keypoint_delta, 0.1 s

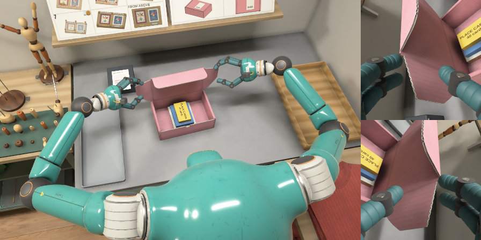R 158 932 780, -92 36 15, -23 -80 55, 39, tips 0 -29 145, 12 27 147, -12 28 147. L -153 935 698, 72 38 58, 6 80 -60, 40, tips 0 29 146, 12 -28 147, -12 -28 146. Base. Camera 1944, 0 85 52, 100 -1 0

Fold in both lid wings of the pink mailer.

R503484525520524464511546497t500500500i500500500m500500500 L484484521502524457493546490t500501500i500500500m500499500
